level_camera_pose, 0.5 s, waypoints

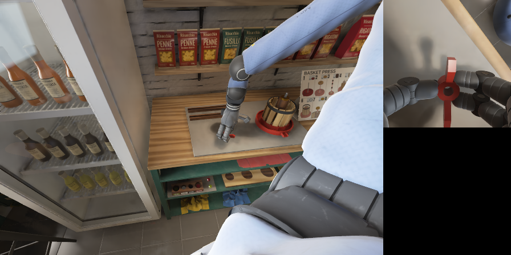R 182 580 557, 1 100 0, -59 0 -81, 16, tips 0 -21 158, 15 17 160, -15 17 161. Base. Camera 639, 0 68 73, 100 0 0
R546645389501600500441500419016t500500500i500500500m500500500 B500500500

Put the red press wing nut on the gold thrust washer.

R564622400501600500423501437001t500508497i500490495m500489495
